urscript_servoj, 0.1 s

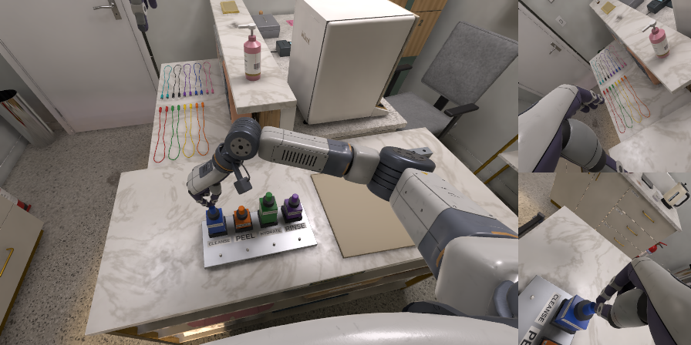R joints 60 24 -72 100 77 -64 -23, 464 47 171, 0 0 -100, 1 100 0, 0, tips 14 41 124, 17 52 125, 6 44 69, -10 41 62, -21 40 56. L joints 106 20 -65 78 66 -102 51, 620 81 560, 0 0 -100, -100 0 0, 96, tips 15 12 123, 21 -106 124, 4 -106 125, -13 -107 122, -28 -104 102. Torso joints 802. Base. Camera 125 -15 688, 62 -13 -77, -20 -98 0
servoj([1.0496, 0.4266, -1.2626, 1.7423, 1.3473, -1.1102, -0.3951]) # right
rq_move(255) # right
set_thumb([0.014, 0.041, 0.124]) # right
set_index([0.017, 0.052, 0.125]) # right
set_middle([0.006, 0.044, 0.069]) # right
set_ring([-0.010, 0.041, 0.062]) # right
set_little([-0.021, 0.040, 0.056]) # right
servoj([1.8466, 0.3577, -1.1279, 1.3633, 1.1602, -1.7816, 0.8842]) # left
rq_move(0) # left
set_thumb([0.015, 0.012, 0.123]) # left
set_index([0.021, -0.106, 0.124]) # left
set_middle([0.004, -0.106, 0.125]) # left
set_ring([-0.013, -0.107, 0.122]) # left
set_little([-0.028, -0.104, 0.102]) # left
set_torso([0.802])
set_base([0.000, 0.000, 0.0000])

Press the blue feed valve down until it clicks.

servoj([1.0248, 0.4270, -1.2697, 1.7149, 1.3467, -1.0911, -0.4277]) # right
set_thumb([0.015, 0.045, 0.123]) # right
set_index([0.018, 0.047, 0.124]) # right
set_middle([0.006, 0.044, 0.068]) # right
set_ring([-0.010, 0.041, 0.061]) # right
servoj([1.8463, 0.3576, -1.1281, 1.3622, 1.1601, -1.7811, 0.8834]) # left
set_base([0.000, 0.000, 0.0001])
